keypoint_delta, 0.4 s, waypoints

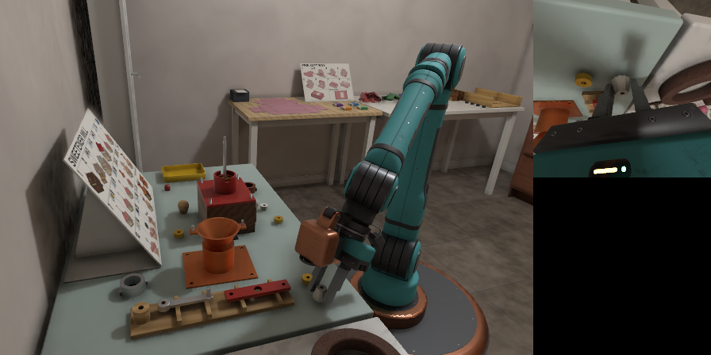R 126 478 569, -38 87 -32, 64 0 -77, 30. Base. Camera 506, 2 39 92, 100 -4 0

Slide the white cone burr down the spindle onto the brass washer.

R435410596513500479509500501
